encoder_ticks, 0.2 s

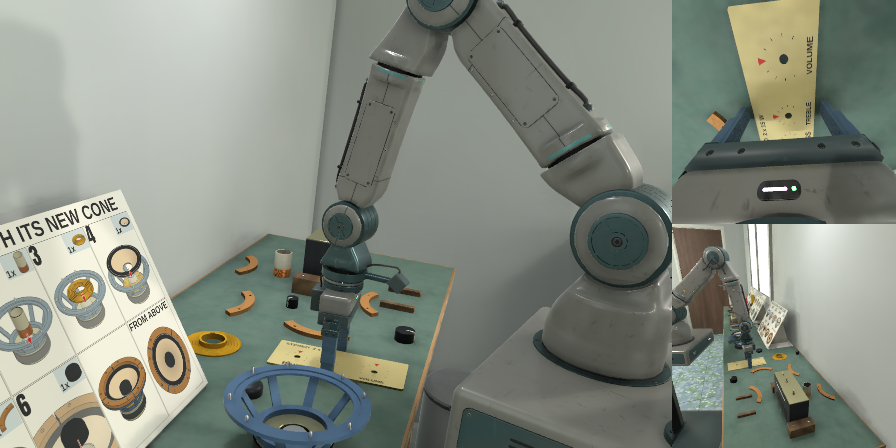R joints 2 41 3 128 -7 11 -14, 441 4 13, -1 1 -100, -35 94 1, 102. Torso joints 562. Camera -38 853 482, 49 -83 -25, -84 -53 11
2071,2517,2079,3502,1969,2178,1891,102,562

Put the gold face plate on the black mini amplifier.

2071,2518,2078,3502,1970,2178,1891,78,562
